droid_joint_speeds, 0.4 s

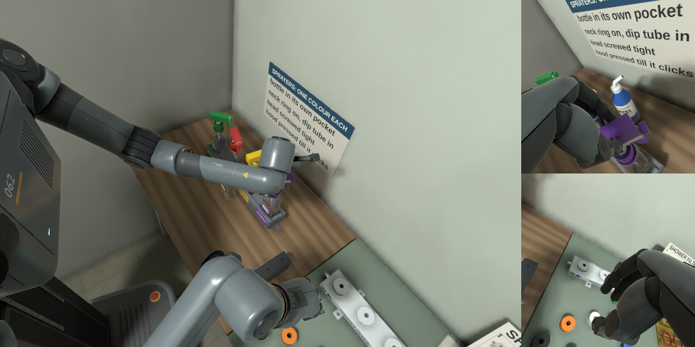R joints -1 30 -6 131 19 -87 23, 496 -278 289, 0 0 -100, 100 0 0, 33, tips 17 22 123, 26 72 124, 6 71 124, -15 71 121. L joints 42 -1 -31 68 -16 -108 114, 643 81 255, 20 -6 -98, -21 -98 1, 18, tips 17 -28 123, 25 -63 125, 6 -62 125, -14 -62 121. Torso joints 786. Base. Camera 327 -393 907, 30 57 -77, 93 -37 9

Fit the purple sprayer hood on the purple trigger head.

[0.00, 0.00, 0.00, 0.00, 0.00, 0.00, 0.00, 0.66, 0.000, 0.000, 0.000, 0.000, 0.000, 0.000, 0.000, 0.000, 0.000, 0.000, 0.000, 0.000, -0.06, 0.05, 0.04, 0.11, 0.08, 0.07, -0.16, 0.96, 0.000, 0.000, 0.000, 0.000, 0.000, 0.000, 0.000, 0.000, 0.000, 0.000, 0.000, 0.000, 0.000, 0.000, 0.000, 0.000]
